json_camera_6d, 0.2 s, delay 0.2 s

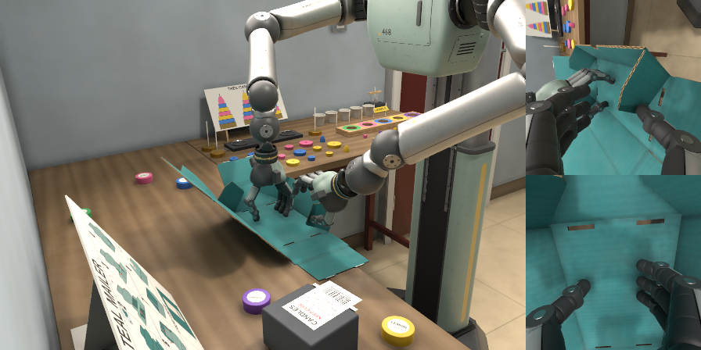R 17 98 1227, 5 93 37, 87 -22 44, 59, tips 0 -39 145, 23 38 147, 0 38 146, -23 38 146. L 114 68 1111, -37 29 88, 32 93 -17, 59, tips 0 39 145, 23 -37 146, 0 -37 146, -23 -37 147. Base. Camera 566, -5 -93 -37
{"right": {"position": [0.017, 0.098, 1.227], "rotation": [-0.491, -0.301, 0.817, 0.870, -0.224, 0.440], "gripper": 0.059, "thumb": [0.000, -0.039, 0.145], "index": [0.023, 0.038, 0.147], "middle": [0.000, 0.038, 0.146], "ring": [-0.023, 0.038, 0.146]}, "left": {"position": [0.114, 0.068, 1.111], "rotation": [0.872, -0.214, 0.440, 0.316, 0.933, -0.173], "gripper": 0.059, "thumb": [0.000, 0.039, 0.145], "index": [0.023, -0.037, 0.146], "middle": [0.000, -0.037, 0.146], "ring": [-0.023, -0.037, 0.147]}, "base": [0.000, 0.000, 0.000]}

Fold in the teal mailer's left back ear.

{"right": {"position": [0.017, 0.105, 1.230], "rotation": [-0.491, -0.298, 0.819, 0.870, -0.219, 0.442], "gripper": 0.063, "thumb": [0.000, -0.043, 0.145], "index": [0.023, 0.040, 0.148], "middle": [0.000, 0.038, 0.147], "ring": [-0.023, 0.038, 0.147]}, "left": {"position": [0.121, 0.092, 1.029], "rotation": [0.907, -0.087, 0.412, 0.197, 0.953, -0.232], "gripper": 0.058, "thumb": [0.000, 0.039, 0.145], "index": [0.023, -0.037, 0.146], "middle": [0.000, -0.037, 0.146], "ring": [-0.023, -0.037, 0.147]}, "base": [0.000, 0.000, 0.000]}
